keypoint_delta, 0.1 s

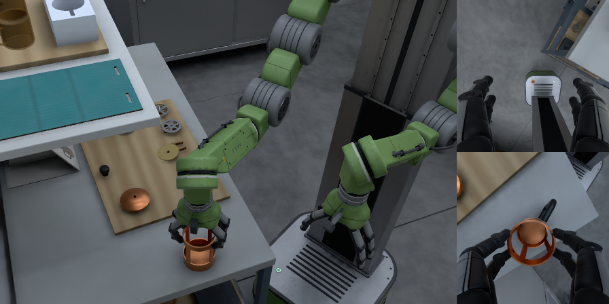R -23 957 714, 2 99 16, 98 1 -18, 66, tips 19 -43 147, 18 39 146, -18 38 146, -18 -42 146. L 280 915 680, -2 100 0, -75 -2 66, 126, tips 18 74 147, 18 -74 147, -18 -74 147, -18 74 147. Base. Camera 1901, 3 69 72, 100 -4 0

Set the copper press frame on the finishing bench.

R500501500496500501505500500t500499500i500501500m500503500r500498500 L500500500500500500500500500 B500500500
